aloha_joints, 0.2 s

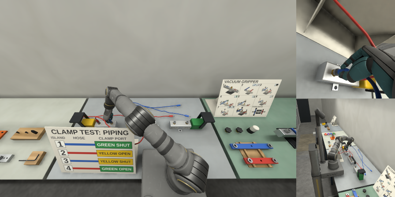R joints -58 53 -23 64 -129 -80 51, 352 412 94, 13 5 -99, -89 45 -9, 0, tips 8 29 104, 14 47 105, 6 37 53. Torso joints 581. Base. Camera 17 159 701, 66 0 -75, -1 -100 0
[-1.010, 0.923, -0.405, 1.119, -2.257, -1.398, 0.885, 0.00, 0.008, 0.029, 0.104, 0.014, 0.047, 0.105, 0.006, 0.037, 0.053, 0.581, 0.000, 0.000, 0.000]

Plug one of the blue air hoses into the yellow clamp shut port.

[-1.004, 0.911, -0.407, 1.143, -2.222, -1.374, 0.942, 0.15, 0.013, 0.021, 0.104, 0.013, 0.058, 0.105, 0.006, 0.037, 0.060, 0.581, 0.000, 0.000, 0.000]
